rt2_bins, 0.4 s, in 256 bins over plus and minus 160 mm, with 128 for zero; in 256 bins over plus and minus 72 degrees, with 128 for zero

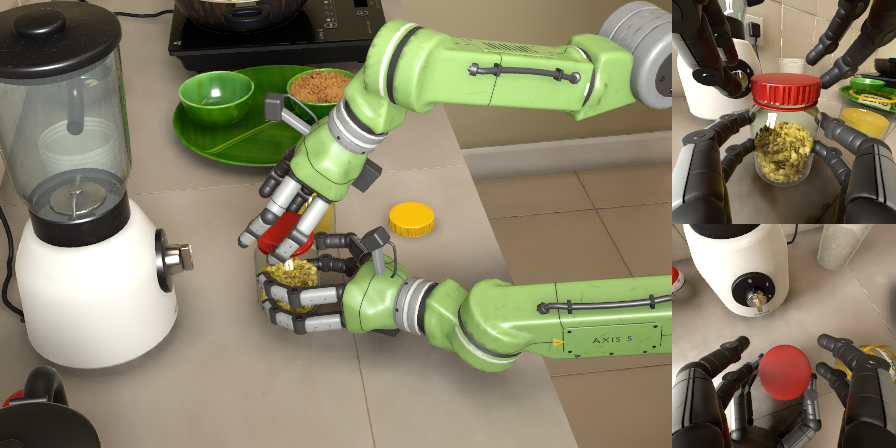R 778 -53 116, 58 -18 -80, -29 -96 1, 75, tips 18 -46 147, 18 46 147, -18 46 147, -18 -46 146. L 763 -47 44, 79 -60 -10, -60 -80 0, 65, tips 18 41 146, 18 -40 147, -18 -40 147, -18 40 146. Camera 788 890 786, -7 -81 -58, -99 11 -3

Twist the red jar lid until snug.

0 124 129 134 129 130 130 85 128 125 128 128 132 128 128 131 128 128 125 128 128 128 128 128 128 128 151 128 143 132 128 103 138 128 104 138 128 153 138
